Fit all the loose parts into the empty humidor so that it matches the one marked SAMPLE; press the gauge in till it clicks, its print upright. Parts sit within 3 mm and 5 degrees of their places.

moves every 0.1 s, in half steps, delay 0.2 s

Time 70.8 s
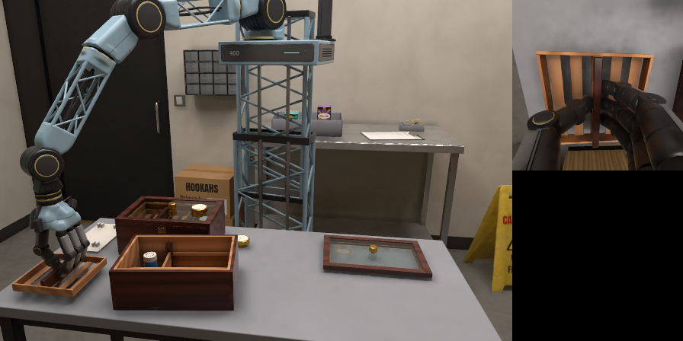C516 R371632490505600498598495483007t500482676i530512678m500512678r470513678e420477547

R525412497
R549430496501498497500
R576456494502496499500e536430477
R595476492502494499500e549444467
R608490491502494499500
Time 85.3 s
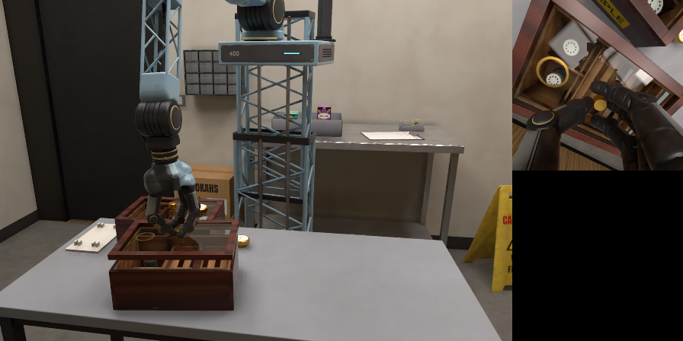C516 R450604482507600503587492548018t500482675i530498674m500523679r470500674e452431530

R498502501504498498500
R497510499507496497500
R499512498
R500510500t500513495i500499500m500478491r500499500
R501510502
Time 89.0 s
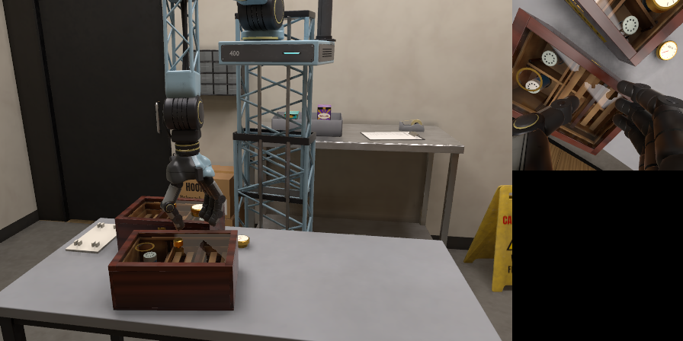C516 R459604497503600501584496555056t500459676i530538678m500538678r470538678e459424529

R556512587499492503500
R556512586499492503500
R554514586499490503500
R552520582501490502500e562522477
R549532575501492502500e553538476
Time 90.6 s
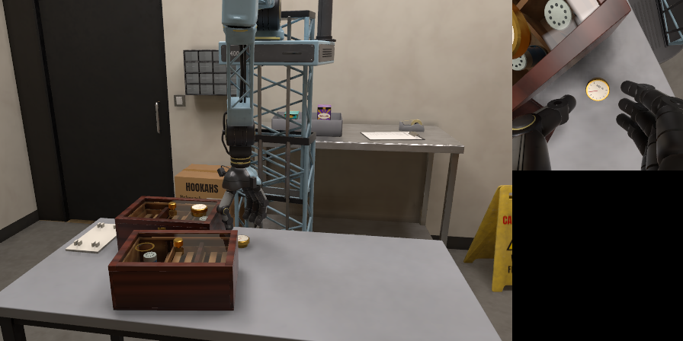C516 R488625542500600499574501567068t500454676i530544678m500544678r470544678e492444515

hold
R497500499
hold
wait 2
R500512500
R502524499
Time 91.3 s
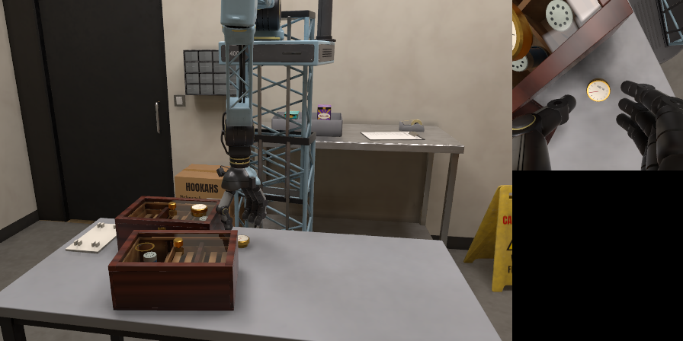C516 R488625542500600499574501567068t500454676i530544678m500544678r470544678e492444515

R503538501
R501548502
R500546500
R501536502t500502500i500498500m500498500r500498500
R500524500t500505500i500495500m500495500r500495500
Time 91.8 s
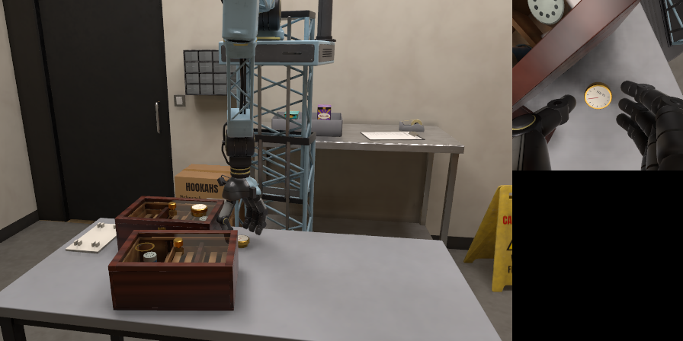C516 R488634542500600499574501567068t500454676i530544678m500544678r470544678e493452514

R500514500t500509500i500492500m500491500r500491500
R500506500t500511500i500489500m500489500r500489500
Rt500512500i500489500m500488500r500488500
Rt500502500i500499500m500498500r500499500
Rt500504499i500500499m500498499r500500499
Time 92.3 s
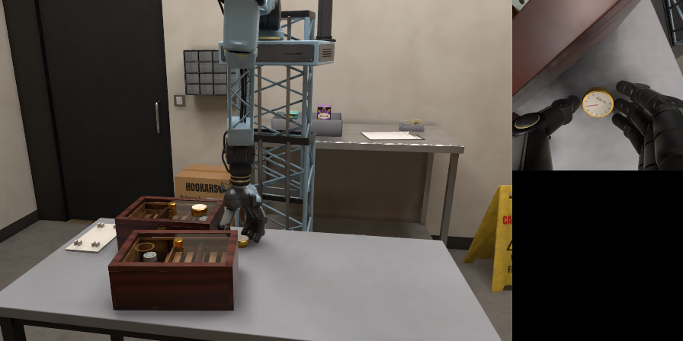C516 R488639542500600499574501567050t500462676i530535678m500535678r470535678e493458513

Rt500506498i500500499m500496498r500500499
hold
Rt500507499i500497500m500494499r500497500
Rm500493499
R500494500
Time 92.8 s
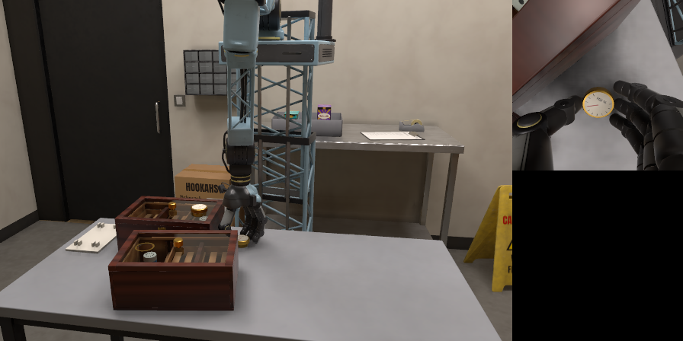C516 R488639542500600499574501567047t500465675i530532677m500536678r470531677e493458513

R500482500t500506499i500498500m500491499r500498500
R500462500i500498500e491460504
R500440500m500490498
R498418501
R500402500502500499500
R496400495
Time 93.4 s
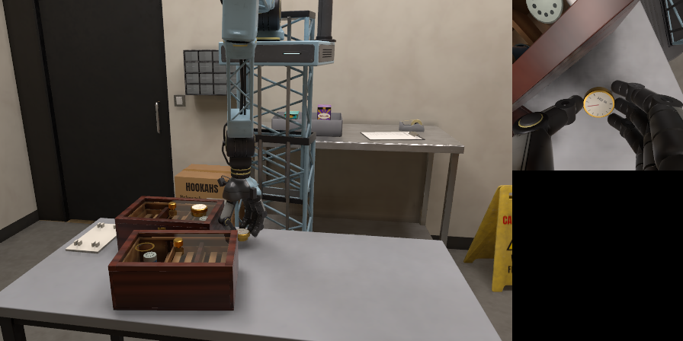C516 R488631542500600499574501567047t500466675i530529677m500536679r470529677e492450514

R485410487
R471428474500504500500
R454452455500506500500
R438474440502508499500
R426488428502510499500
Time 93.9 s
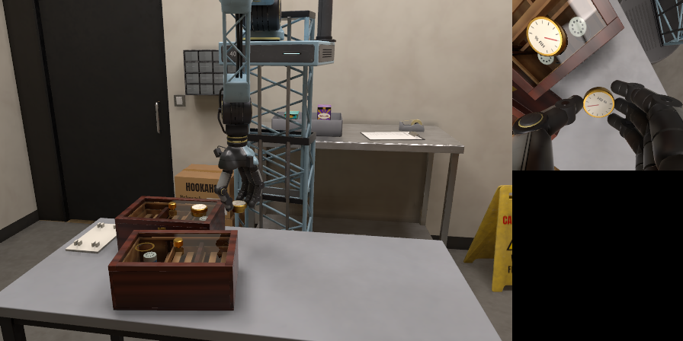C516 R485607539500600499575501566047t500466676i530529677m500536679r470529677e489424521

R422496423500510500500
R421498421499508498500
R421498421497510499500
R419496422498510501500
R422498423498510501500e442514517
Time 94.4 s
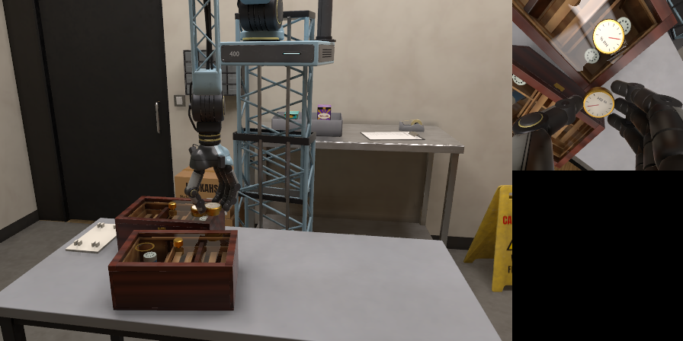C516 R466603520500600500580500560047t500466676i530529677m500536679r470529677e469419527

R424498423498510501500e446518516
R422498423498510501500e449524514
R421498421497510499500e452526515
R428504427499508498500
R437512438498506501500
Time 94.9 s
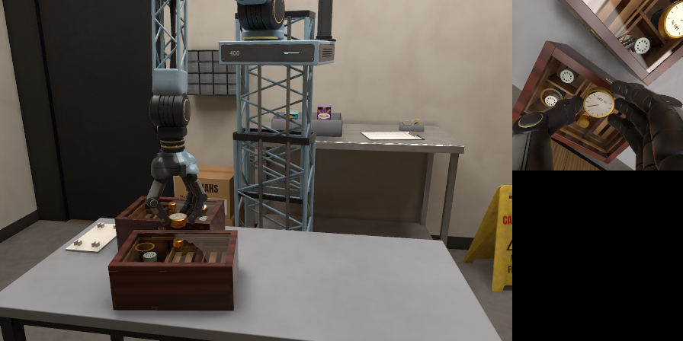C516 R444603499500600499585501552047t500466676i530529677m500536679r470529677e453423532

R451518454498506501500
R469522470
R484516483
hold
R499500498
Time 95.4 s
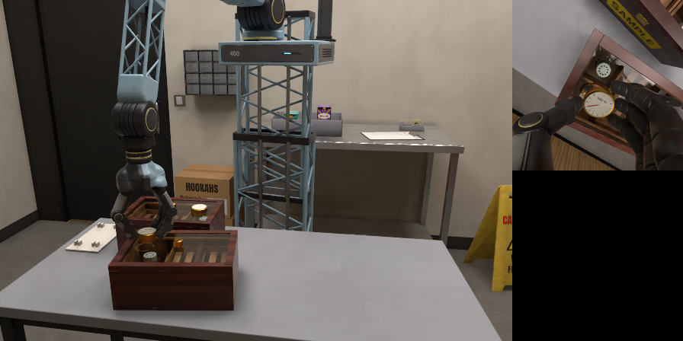C516 R429606484501600499588500547047t500466676i530528677m500536679r470529677e444433533

hold
hold
R498504501504498498500
R496508502505498496500
R496510502
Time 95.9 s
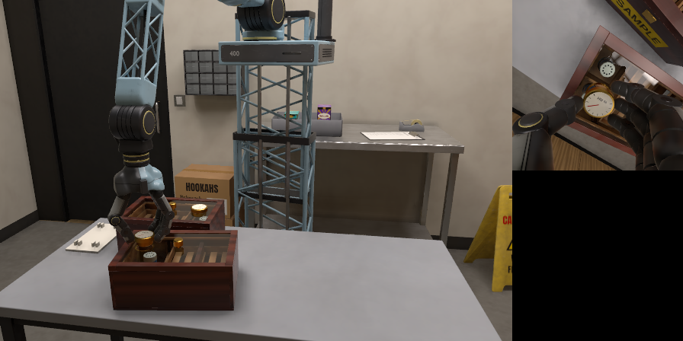C516 R429607483500600498588501547047t500466676i530528677m500536679r470529677e443434533

R496510500501500497500
R500508500
R501508502
R500510500
R500512500
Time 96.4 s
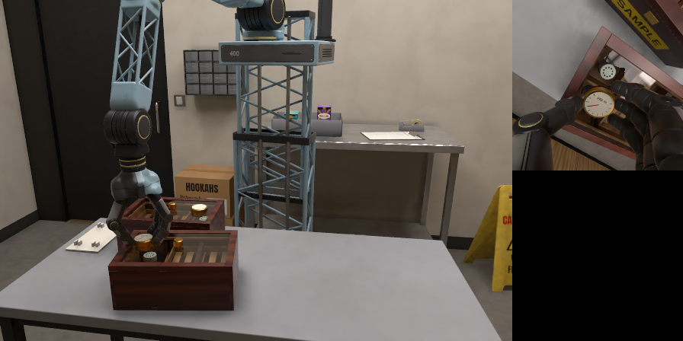C516 R428610483503600501588497548047t500466676i530528677m500536679r470529677e441438534

R500508500
R500502500
hold
hold
Rt500503500m500495499
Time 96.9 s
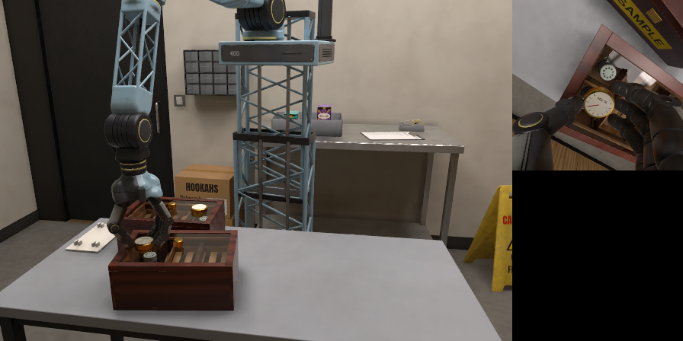C516 R428612483503600501588497547047t500466675i530528677m500536679r470529677e441440533

R500500500t500499500m500499500
Ri500501500m500501500r500501500
Rt500499500
Rt500498500i500502500m500501500r500502500
Ri500502500r500502500
Rt500493500i500506500m500504500r500506500
